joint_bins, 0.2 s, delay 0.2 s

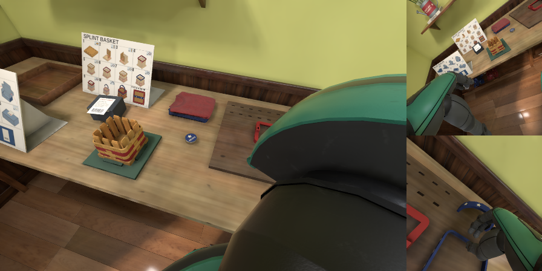R joints 51 116 -106 81 96 -7 35, 132 -784 71, 0 0 -100, 51 -86 0, 13, tips 15 33 124, 23 61 126, 6 61 125, -10 40 66, -21 39 60. L joints -14 94 58 87 119 -103 -37, 361 457 487, 0 1 -100, -66 75 1, 96, tips 15 12 123, 21 -106 124, 4 -106 125, -13 -107 122, -28 -104 102. Torso joints 311. Base. Head -44 45. Camera 85 -56 567, 47 -49 -73, -69 -72 4

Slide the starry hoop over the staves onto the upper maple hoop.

91 117 143 122 143 145 132 34 128 128 128 128 128 128 128 128 128 128 128 128 128 128 128 128 128 128 128 128 128 128 255 128 128 128 128 128 128 128 128 128 128 128 128 128 128 128 128 128 128 128 128 128
